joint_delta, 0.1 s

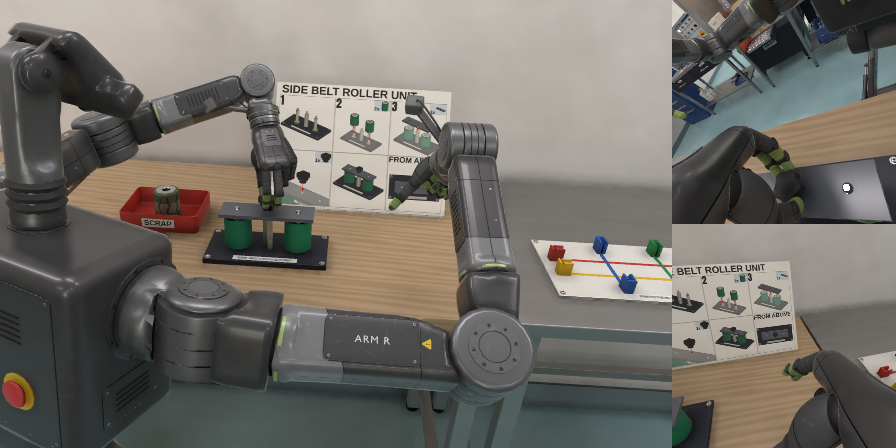R joints 85 70 -46 99 91 -73 48, 539 -319 202, 8 57 -82, 99 -14 0, 96, tips 15 -10 124, 23 102 126, 7 104 125, -10 41 66, -21 39 60. L joints 104 5 -75 50 122 -100 -78, 519 -35 128, 0 0 -100, 67 75 0, 28, tips 17 -26 124, 24 -68 125, 6 -69 125, -10 -43 56, -22 -42 51. Torso joints 190. Base. Camera -346 -558 643, 80 34 -49, 42 -91 5

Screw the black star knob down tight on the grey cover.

R500500500499501500499500t500500500i500502499m500500501r500500499l500500500 L500500500500500502500485t497480494i499509497m500510497r500500500l501501501 B500500500
